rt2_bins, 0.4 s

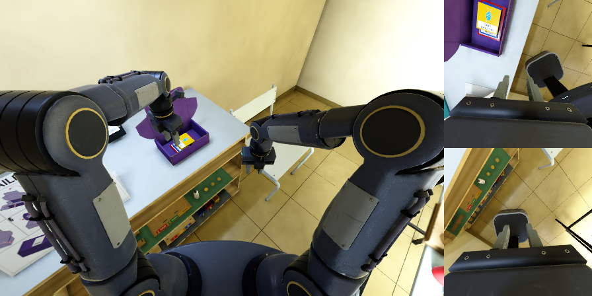R 413 -125 162, 0 1 -100, 0 -100 -1, 36. L 484 183 262, -1 0 -100, -57 -82 1, 38. Base. Head 0 50. Camera 49 -1 741, 64 0 -77, 0 -100 0

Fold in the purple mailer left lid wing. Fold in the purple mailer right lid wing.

0 128 128 128 128 128 128 172 128 128 128 128 128 128 168 187 69 180 128 128
